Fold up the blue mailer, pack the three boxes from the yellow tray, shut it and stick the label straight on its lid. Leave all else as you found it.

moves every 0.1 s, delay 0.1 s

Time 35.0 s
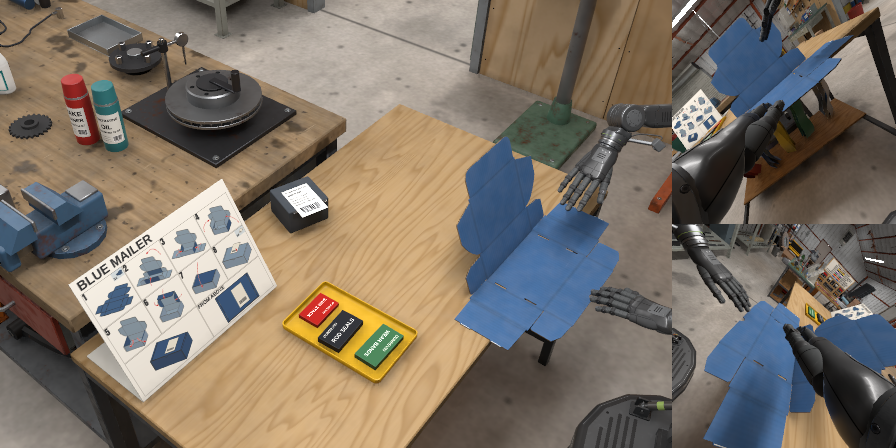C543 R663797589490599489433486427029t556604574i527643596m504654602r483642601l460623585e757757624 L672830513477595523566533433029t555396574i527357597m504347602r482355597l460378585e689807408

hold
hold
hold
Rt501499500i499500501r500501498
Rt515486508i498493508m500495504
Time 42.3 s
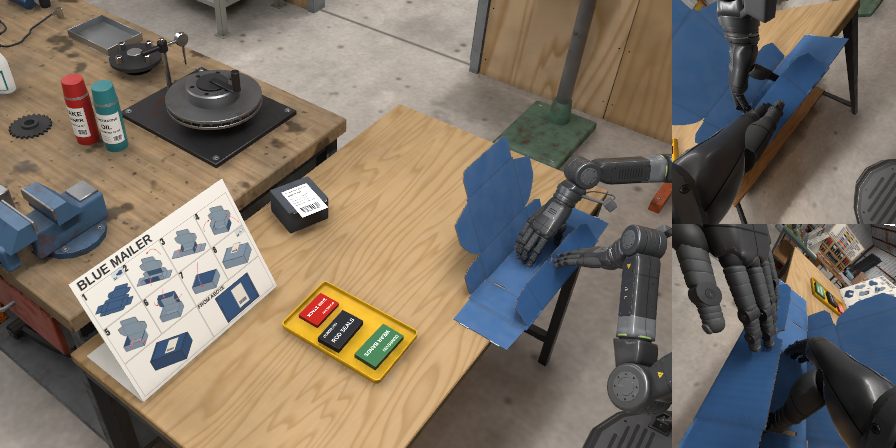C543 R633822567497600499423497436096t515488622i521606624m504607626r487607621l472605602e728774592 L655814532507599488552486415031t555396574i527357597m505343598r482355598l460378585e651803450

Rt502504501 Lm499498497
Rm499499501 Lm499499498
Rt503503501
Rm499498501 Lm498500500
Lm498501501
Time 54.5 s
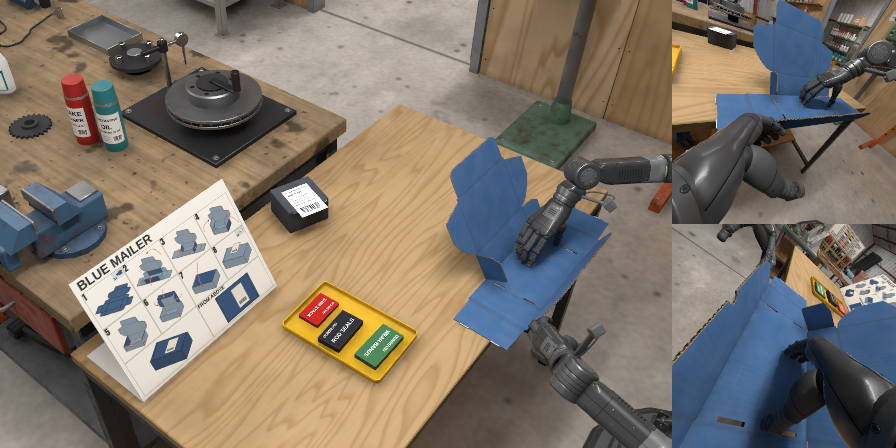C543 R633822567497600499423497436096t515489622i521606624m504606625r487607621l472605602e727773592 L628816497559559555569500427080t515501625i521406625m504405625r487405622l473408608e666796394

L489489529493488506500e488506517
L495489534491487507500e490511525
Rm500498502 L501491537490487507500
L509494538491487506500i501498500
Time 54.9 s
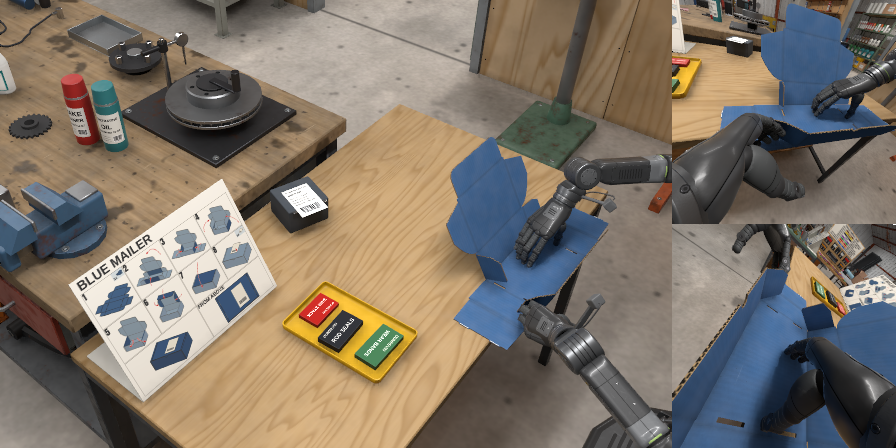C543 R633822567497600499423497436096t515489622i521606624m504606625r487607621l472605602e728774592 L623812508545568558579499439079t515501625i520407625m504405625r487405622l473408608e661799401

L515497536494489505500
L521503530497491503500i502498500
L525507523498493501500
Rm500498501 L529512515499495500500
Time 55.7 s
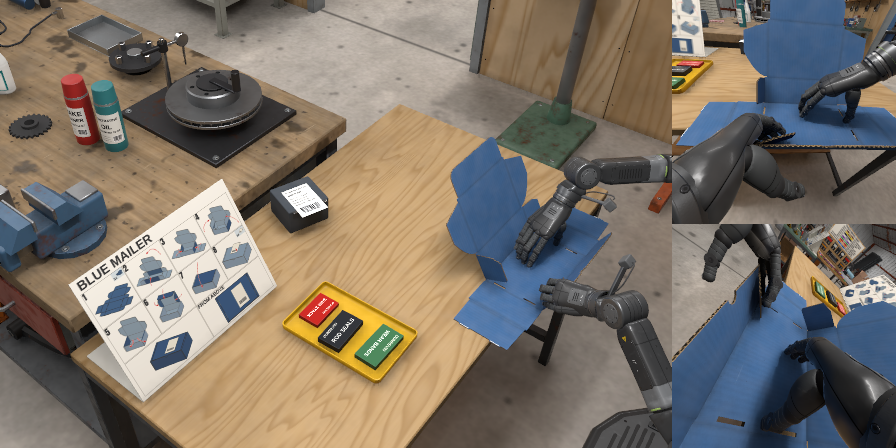C543 R633822567497600499423497436096t515490622i521606624m504606625r487607621l472605602e727773592 L639815526527577558591501458081t515501625i522405625m504405625r487404622l473407608e673811419

hold
Ll499497499
Lr500502500
Ll499496498
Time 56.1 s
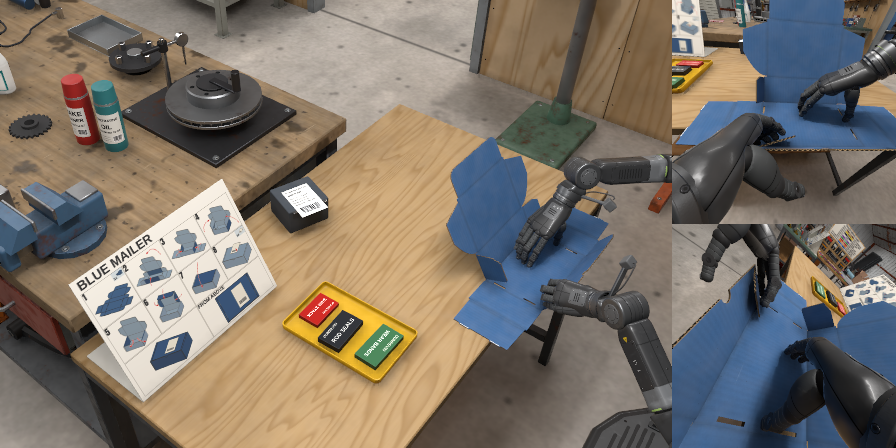C543 R633822567497600499423497436096t515490622i521606624m504606625r487607621l472605602e727773592 L639816526527577558590501457080t515501625i521405625m504405625r487404621l473405607e673811419

L497500500l500499500
L484495494500502499500
L470489487500503500500r500502500
L464488481500504500500
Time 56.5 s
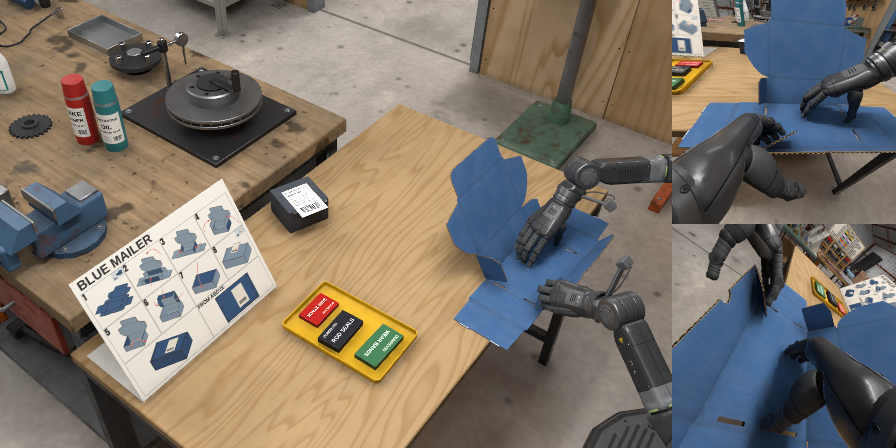C543 R633822567497600499423497436096t515490623i521606624m504607625r487607621l472605602e727773592 L635814524529576558590500456080t515501625i521405625m504405625r488406621l472404607e671811418

L467492477501505499500r500499500
L468496472502505498500
L467498467503506498500
L467501463506507496500
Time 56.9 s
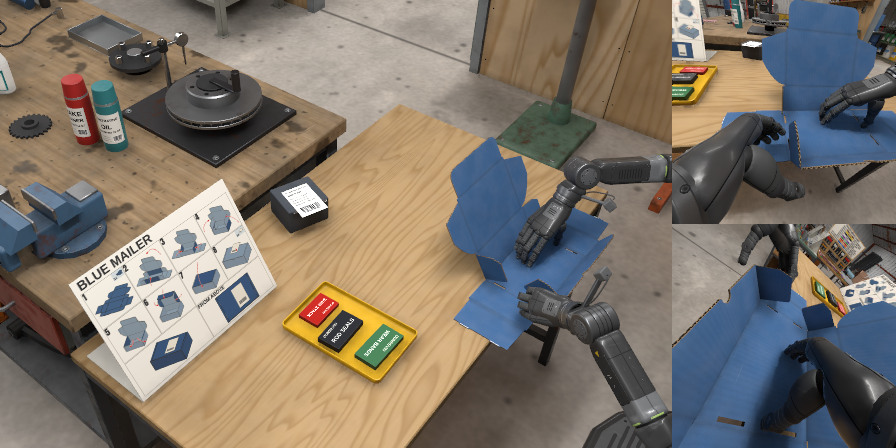C543 R633822567497600499423497436096t515490623i521606624m504606625r487607621l472605602e727773592 L622811514534575557586500449080t515501625i521405625m504405625r488405621l472404606e661803409

L470504461510507493500e497479469
L471506460512506491500e503487478
L473507462513505490500e505495489
L474507463513506490500e503501499
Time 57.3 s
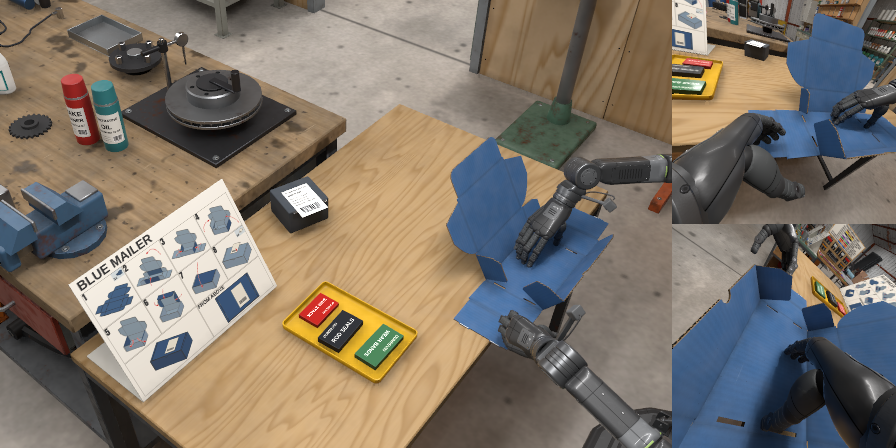C543 R633822567497600499423497436096t515490622i521606624m504606625r487607621l472605602e728773592 L609813497546563563581499441080t515501625i521405625m504405625r488405621l472404606e659794396

L475508462513506490500
Rt500502500 L475507463513506491500
L477507466512506491500
L485504479508504494500
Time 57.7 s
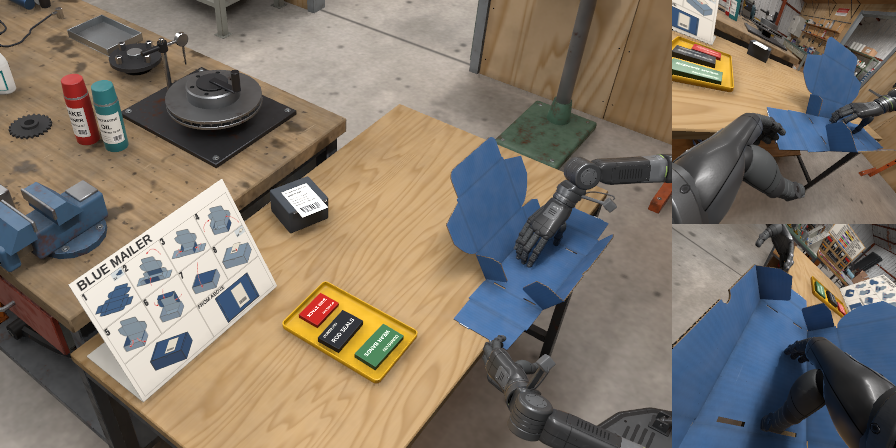C543 R633822567497600499423497436096t515490622i521606624m504606625r487607621l472605602e728773592 L599815481559543568576500435080t515501625i521405625m504406625r488405621l472404606e659795398

L494501493
hold
Rm499498501 L500500502
hold
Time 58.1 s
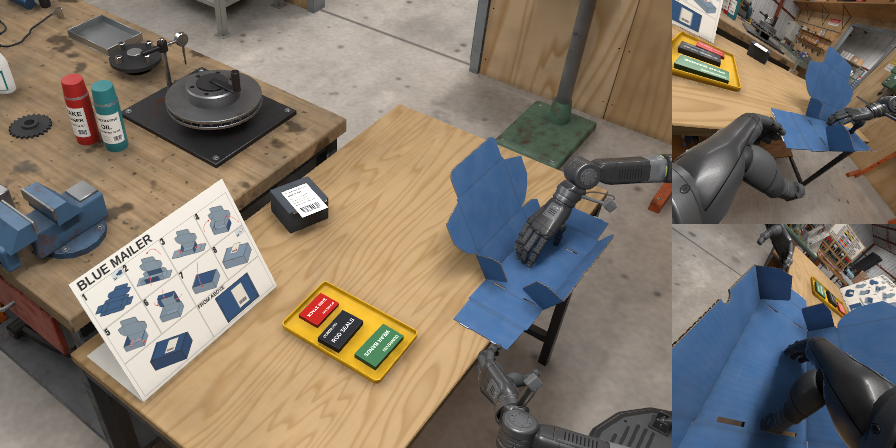C543 R633822567497600499423497436096t515489622i521606624m504606625r487607621l472605602e728773592 L597816477562537569574500433080t515501625i521405625m504406625r488405621l472404606e656795400

hold
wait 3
Rm500498502 L502519502
L504536503
L505537505
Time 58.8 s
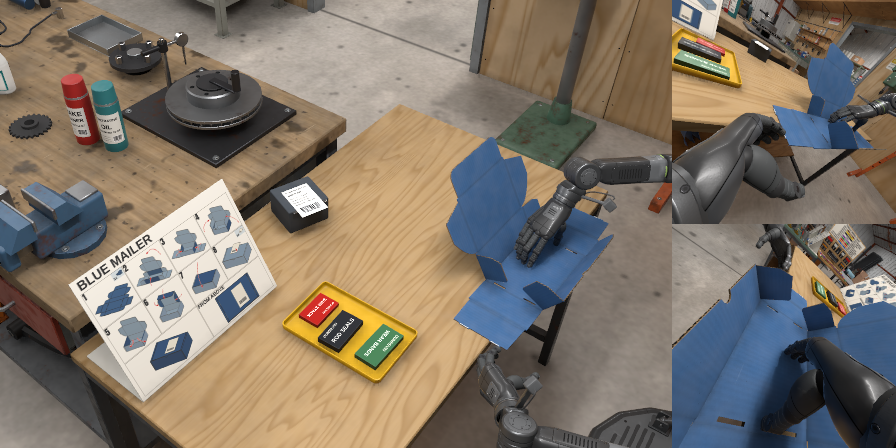C543 R633822567497600499423497436096t515490622i521606624m504606625r487607621l472605602e727773592 L597821478562537569574500433080t515501625i521405625m504406625r488405621l472404606e656796401

L505527506
L507516510
L510508514
L512502518
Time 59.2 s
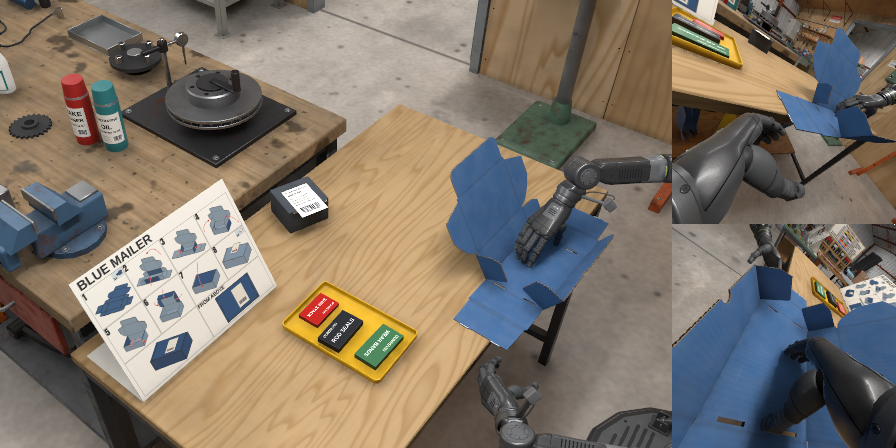C543 R633822567497600499423497436096t515490622i521606624m504606625r487607621l472605602e728773592 L600831481562537569574500433080t515501625i521405625m504405625r488405621l472404606e658800406

L514498521
L510492517
L505487509500500501500
L501480504501502504500
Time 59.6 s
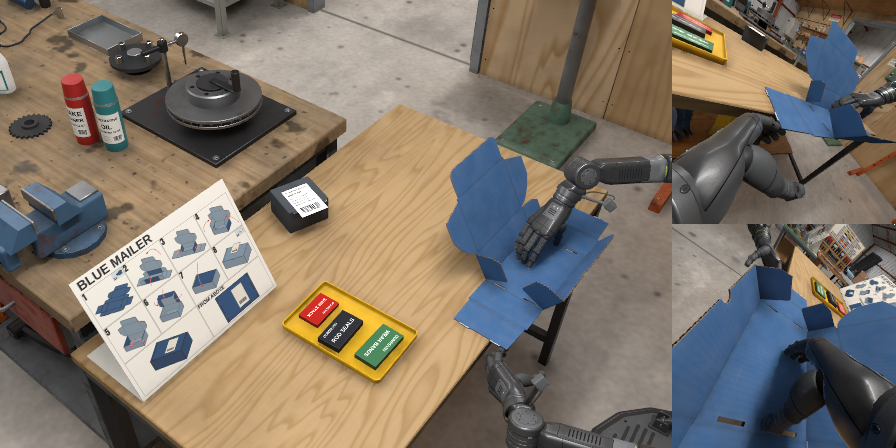C543 R633822567497600499423497436096t515490622i521606624m504606625r487607621l472605602e728773592 L605829487562537569574500433080t515501625i521405625m504406625r488405621l472404606e662802406

L499474503503505508500
L498474503505507513500
L498480504506509515500i500501500
L498484505506509516500
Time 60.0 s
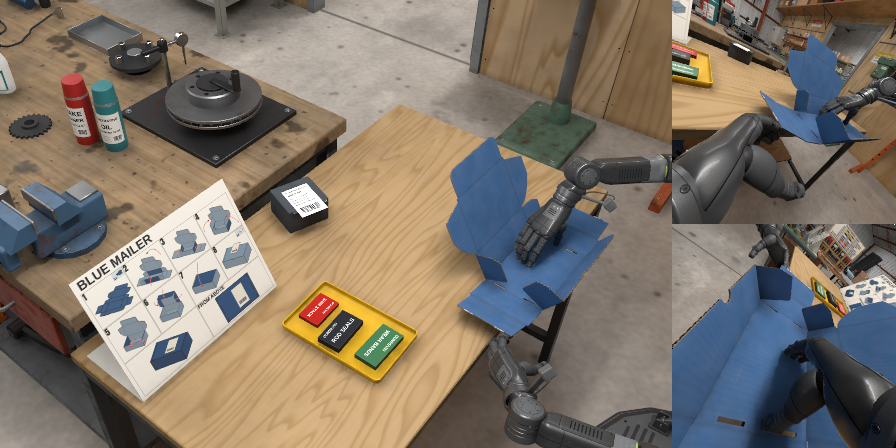C543 R633822567497600499423497436096t515490622i521606624m504606625r487607621l472605602e728773592 L605820488562543566568513428080t515501625i521405625m504406625r488405621l472404606e660801405

L498485507506509516500
L498485509506510516500
L497485510506510516500
L497485512506509516500i501499500
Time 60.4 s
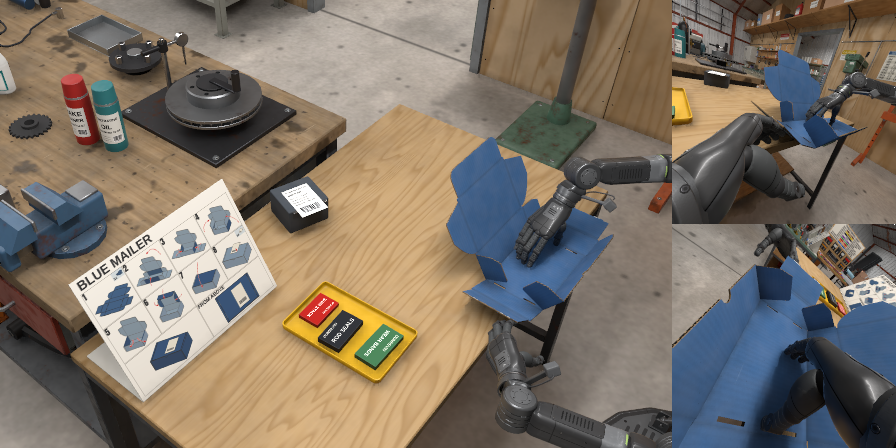C543 R633822567497600499423497436096t515490622i521606624m504606625r487607621l472605602e728773592 L604814491560551562552534422079t515501625i520407625m504405625r488405621l472404606e656800409

L497486514505509516500
L497487516505510516500i501498500
L496488517506510516500
L497488518506509515500i501497500
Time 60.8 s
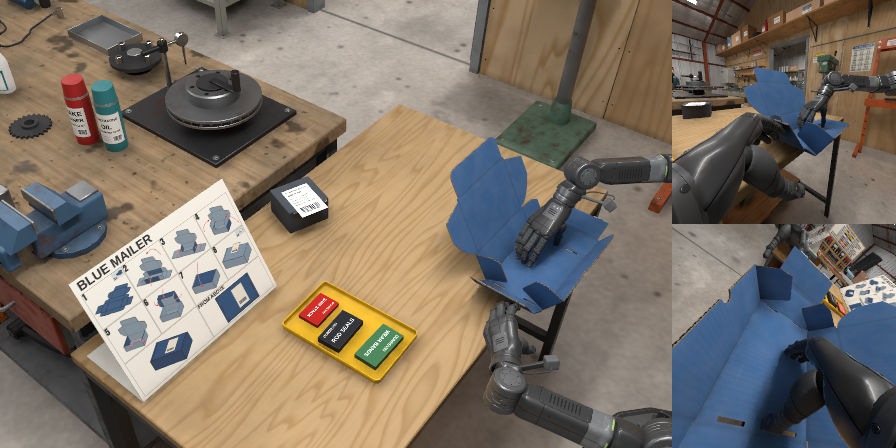C543 R633822567497600499423497436096t515490622i521606624m504606625r487607621l472605602e728773592 L603809496555559558531551419079t515501625i521407626m504406625r488405621l472404606e651799415

L498488519506509515500
L499489520506509516500
L499490522506509516500i500498499
L500491522505509516500
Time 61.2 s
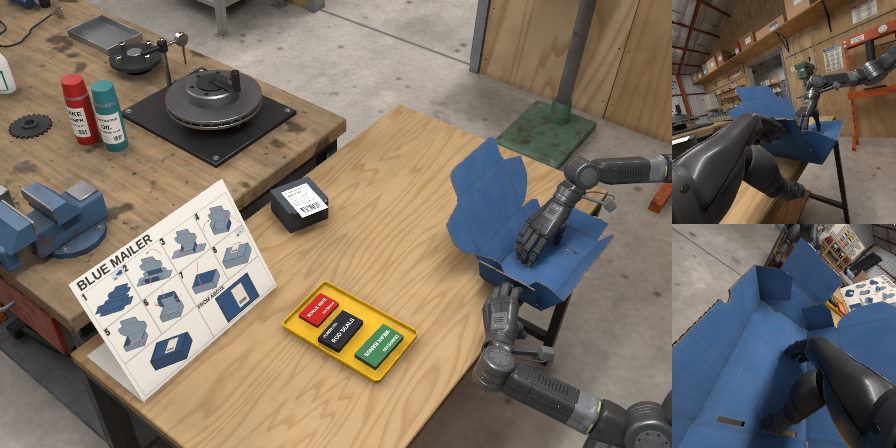C543 R633822567497600499423497436096t515490622i521606624m504606625r487607621l472605602e728773592 L602804504549566557507563422080t515501625i522406626m504406625r488405621l472404606e646798423

L501491524505509516500
L503492525505509516500
L505493526506509516500i499498500
Rm499498501 L507494528506510516500
